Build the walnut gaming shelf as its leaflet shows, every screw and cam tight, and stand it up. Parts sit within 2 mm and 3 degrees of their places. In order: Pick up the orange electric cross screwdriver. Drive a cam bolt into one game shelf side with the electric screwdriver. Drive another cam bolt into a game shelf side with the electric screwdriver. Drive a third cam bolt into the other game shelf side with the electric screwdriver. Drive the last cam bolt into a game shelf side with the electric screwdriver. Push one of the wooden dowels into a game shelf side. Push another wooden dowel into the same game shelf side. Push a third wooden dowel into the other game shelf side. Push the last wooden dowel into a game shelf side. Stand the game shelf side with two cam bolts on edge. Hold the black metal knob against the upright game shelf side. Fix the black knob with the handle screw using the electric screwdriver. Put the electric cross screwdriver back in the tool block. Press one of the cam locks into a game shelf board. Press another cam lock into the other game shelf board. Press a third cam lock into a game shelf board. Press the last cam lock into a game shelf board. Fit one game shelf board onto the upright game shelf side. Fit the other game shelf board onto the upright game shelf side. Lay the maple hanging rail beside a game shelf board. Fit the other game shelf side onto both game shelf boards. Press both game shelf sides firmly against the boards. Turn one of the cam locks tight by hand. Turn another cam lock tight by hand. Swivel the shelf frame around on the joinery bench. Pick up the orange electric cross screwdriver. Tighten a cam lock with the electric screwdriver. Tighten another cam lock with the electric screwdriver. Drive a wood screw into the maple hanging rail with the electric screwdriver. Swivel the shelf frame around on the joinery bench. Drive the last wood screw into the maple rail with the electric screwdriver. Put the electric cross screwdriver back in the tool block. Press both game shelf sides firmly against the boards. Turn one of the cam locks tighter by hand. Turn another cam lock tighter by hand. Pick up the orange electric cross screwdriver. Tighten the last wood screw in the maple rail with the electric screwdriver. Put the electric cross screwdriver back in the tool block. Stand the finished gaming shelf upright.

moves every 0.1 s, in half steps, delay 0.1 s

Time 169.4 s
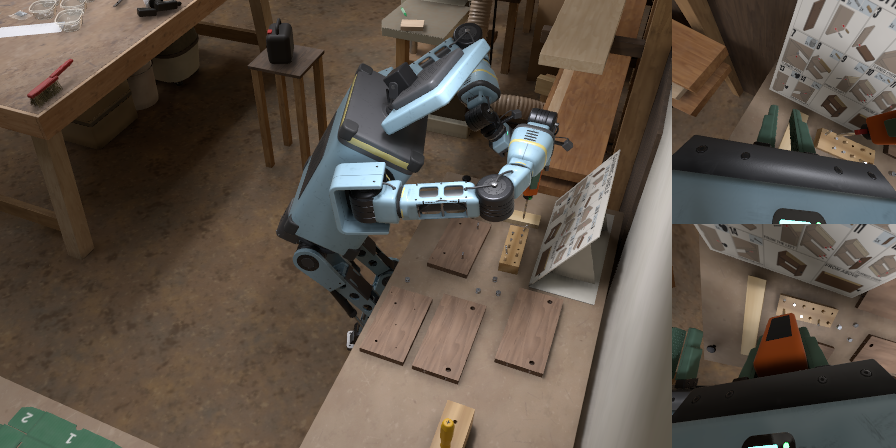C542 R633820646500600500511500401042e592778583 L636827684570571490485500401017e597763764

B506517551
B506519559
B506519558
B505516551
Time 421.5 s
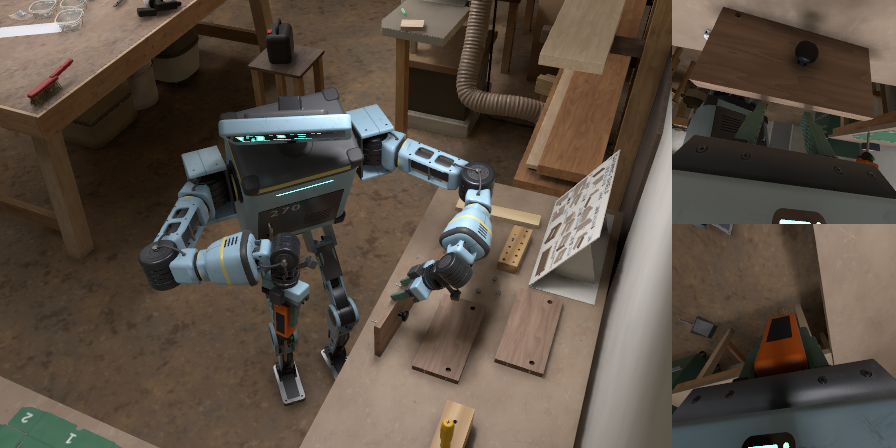C542 R453821520492599492578501437042e381777533 L526843561439571536449500414050e585793614

R501472502512548484500e484480506
R500482502506532491500
R500490500503516497500
hold
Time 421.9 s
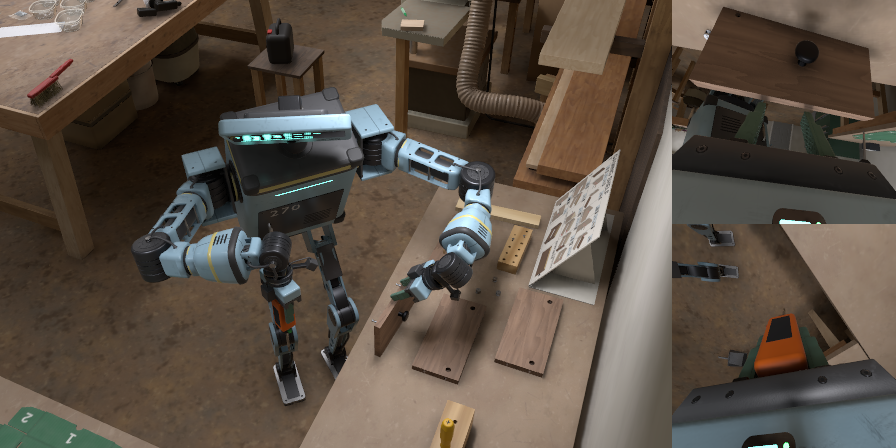C542 R453817520499600499558500418042e379774534 L526842561439571536449500414050e585793614

R500498500500500500500
hold
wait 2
B502500502
B508500511
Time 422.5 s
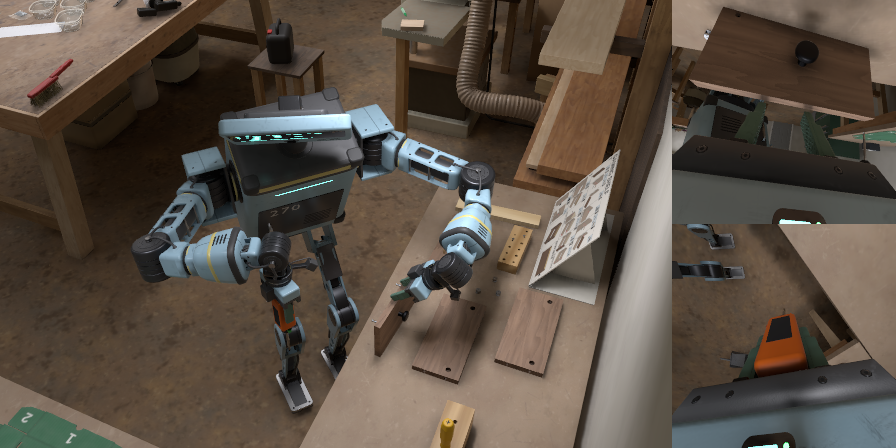C542 R453817520499600499558500418042e379774534 L526842561439571536449500414050e585793614

B517501525
B528502540
B537503552
B544503561
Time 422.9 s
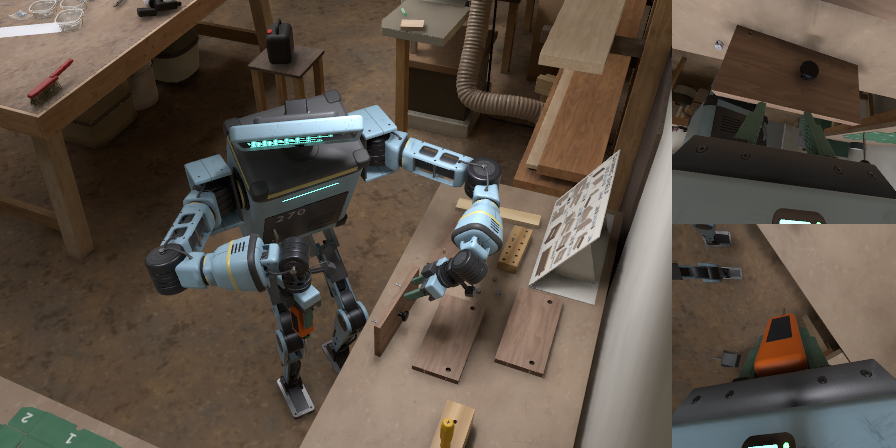C542 R472816511500600499567500425042e397774516 L540842560435571529460500409050e593793619

B548504567
B550505571
B550505571
B548504568
